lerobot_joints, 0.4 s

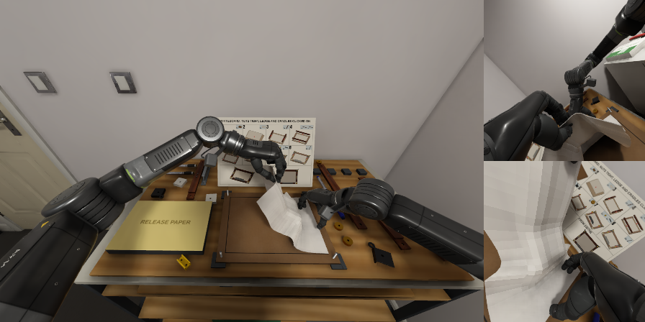R joints 57 64 -54 120 57 -65 32, 474 -238 56, 1 1 -100, 93 36 1, 70, tips 15 5 125, 24 89 126, 6 90 125, -10 40 66, -22 39 60. L joints 86 20 -67 83 122 -56 -47, 477 -104 225, -7 -49 -87, 13 86 -49, 0, tips 15 -35 123, 23 -46 123, 6 -44 123, -10 -43 56, -22 -41 51. Torso joints 228. Base. Head 0 30. Camera 136 -2 531, 81 0 -59, 0 -100 0
{"right_j1.pos": 57.5, "right_j2.pos": 63.7, "right_j3.pos": -54.5, "right_j4.pos": 120.4, "right_j5.pos": 56.9, "right_j6.pos": -65.2, "right_j7.pos": 32.2, "right_grip.pos": 73, "right_thumb_x.pos": 14.7, "right_thumb_y.pos": 4.5, "right_thumb_z.pos": 124.5, "right_index_x.pos": 23.7, "right_index_y.pos": 88.8, "right_index_z.pos": 125.6, "right_middle_x.pos": 6.0, "right_middle_y.pos": 89.6, "right_middle_z.pos": 125.4, "right_ring_x.pos": -9.9, "right_ring_y.pos": 40.1, "right_ring_z.pos": 65.9, "right_little_x.pos": -21.6, "right_little_y.pos": 39.5, "right_little_z.pos": 59.5, "left_j1.pos": 86.1, "left_j2.pos": 20.1, "left_j3.pos": -67.4, "left_j4.pos": 82.7, "left_j5.pos": 122.4, "left_j6.pos": -56.1, "left_j7.pos": -47.0, "left_grip.pos": 0, "left_thumb_x.pos": 15.3, "left_thumb_y.pos": -35.0, "left_thumb_z.pos": 122.7, "left_index_x.pos": 22.5, "left_index_y.pos": -45.7, "left_index_z.pos": 123.1, "left_middle_x.pos": 5.8, "left_middle_y.pos": -43.5, "left_middle_z.pos": 122.9, "left_ring_x.pos": -10.3, "left_ring_y.pos": -42.8, "left_ring_z.pos": 56.2, "left_little_x.pos": -21.8, "left_little_y.pos": -41.4, "left_little_z.pos": 50.7, "t1.pos": 227.8, "forward.pos": 0.0, "left.pos": 0.0, "turn_left.pos": 0.0, "pan.pos": -0.1, "tilt.pos": 30.0}

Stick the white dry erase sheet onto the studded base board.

{"right_j1.pos": 57.5, "right_j2.pos": 63.7, "right_j3.pos": -54.5, "right_j4.pos": 120.4, "right_j5.pos": 56.9, "right_j6.pos": -65.2, "right_j7.pos": 32.2, "right_grip.pos": 72, "right_thumb_x.pos": 14.8, "right_thumb_y.pos": 4.6, "right_thumb_z.pos": 124.6, "right_index_x.pos": 23.7, "right_index_y.pos": 89.0, "right_index_z.pos": 125.6, "right_middle_x.pos": 6.0, "right_middle_y.pos": 89.8, "right_middle_z.pos": 125.4, "right_ring_x.pos": -9.7, "right_ring_y.pos": 40.1, "right_ring_z.pos": 66.2, "right_little_x.pos": -21.1, "right_little_y.pos": 39.7, "right_little_z.pos": 59.7, "left_j1.pos": 85.3, "left_j2.pos": 20.3, "left_j3.pos": -67.4, "left_j4.pos": 82.6, "left_j5.pos": 122.1, "left_j6.pos": -56.1, "left_j7.pos": -47.6, "left_grip.pos": 0, "left_thumb_x.pos": 15.7, "left_thumb_y.pos": -65.7, "left_thumb_z.pos": 108.3, "left_index_x.pos": 17.6, "left_index_y.pos": -30.3, "left_index_z.pos": 114.2, "left_middle_x.pos": 2.9, "left_middle_y.pos": -25.9, "left_middle_z.pos": 109.0, "left_ring_x.pos": -10.4, "left_ring_y.pos": -43.0, "left_ring_z.pos": 56.1, "left_little_x.pos": -21.4, "left_little_y.pos": -41.3, "left_little_z.pos": 50.7, "t1.pos": 227.8, "forward.pos": 0.0, "left.pos": 0.0, "turn_left.pos": 0.0, "pan.pos": -0.2, "tilt.pos": 29.9}
